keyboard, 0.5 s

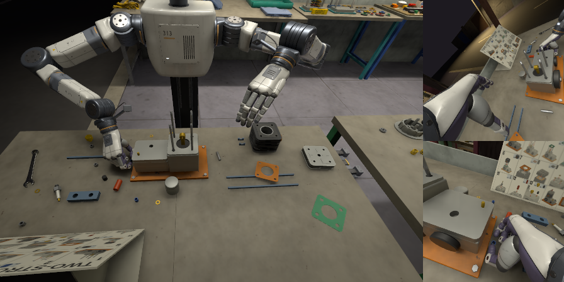R -272 619 469, 42 91 2, 4 0 -100, 10, tips 17 29 106, 18 65 107, 6 43 74, -10 40 66, -21 39 59. L 133 354 459, -11 99 -13, 64 17 75, 96, tips 15 12 123, 21 -106 124, 4 -106 125, -13 -107 122, -28 -104 102. Base. Camera 626, 3 72 69, 100 -5 0

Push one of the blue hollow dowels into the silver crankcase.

R> f10 x2 thumb 0 2 1 index 1 -3 1
